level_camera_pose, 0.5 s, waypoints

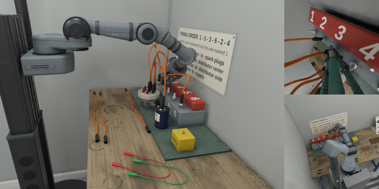R 150 374 1154, -26 69 68, 93 36 -2, 20. Base. Camera 515, 1 37 93, 100 -3 0
R538593538474569568593536498020 B500500500

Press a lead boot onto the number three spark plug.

R537597539474570566593536498010
